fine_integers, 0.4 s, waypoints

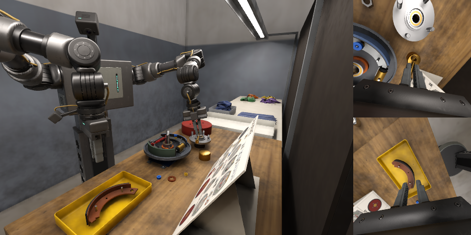R 552 -203 172, 0 0 -100, -100 5 0, 22. L 568 274 129, 20 13 -97, 82 52 24, 8. Base. Camera 1039 -355 425, -68 68 -27, 70 71 2
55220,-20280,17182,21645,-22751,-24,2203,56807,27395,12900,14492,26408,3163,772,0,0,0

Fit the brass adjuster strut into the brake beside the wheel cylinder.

55192,-20310,17203,21645,-22750,-24,2203,51135,20629,13318,18053,23890,2703,5,-12,0,1
